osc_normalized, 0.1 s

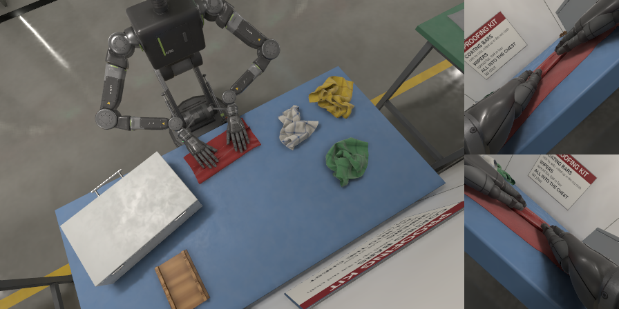R 528 -106 806, 43 12 -89, 86 24 45, 30, tips 56 104 74, 27 144 96, 4 154 101, -18 147 96, -40 123 85. L 520 60 803, 43 -12 -89, -87 22 -45, 30, tips 55 -104 74, 27 -144 95, 4 -154 101, -17 -145 97, -40 -123 85. Base. Camera 1054 -152 2019, -36 12 -92, 46 88 -6

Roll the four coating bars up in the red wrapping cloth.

[0.021, -0.001, 0.000, 0.000, 0.000, 0.000, 0.41, 0.012, -0.003, 0.000, 0.000, 0.000, 0.000, 0.000, 0.000, 0.000, 0.000, 0.006, -0.006, 0.000, 0.000, 0.000, 0.025, -0.004, -0.003, 0.000, 0.000, 0.000, 0.37, 0.000, 0.000, 0.000, 0.001, 0.003, 0.006, 0.000, 0.000, 0.000, 0.000, 0.000, 0.000, 0.000, 0.000, 0.000, 0.000, 0.000, 0.000]
